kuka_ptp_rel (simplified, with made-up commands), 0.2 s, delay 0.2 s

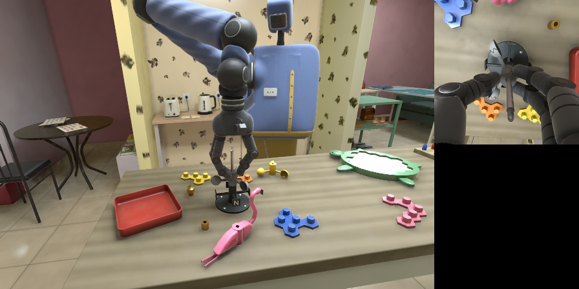R joints 126 31 -128 104 -66 25 -129, 771 -200 111, 0 0 -100, 30 -95 0, 17, tips 0 -21 176, 15 19 178, -15 18 178. Torso joints 787. Camera 1355 -154 403, -93 -14 -34, -14 99 -4

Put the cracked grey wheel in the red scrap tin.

PTP_REL {A1 1.89, A2 -0.08, A3 0.70, A4 -0.68, A5 -1.72, A6 2.17, A7 -0.92}
GRIP(1.0)
SET_thumb({thumb_x 0.0, thumb_y 1.0, thumb_z 0.1})
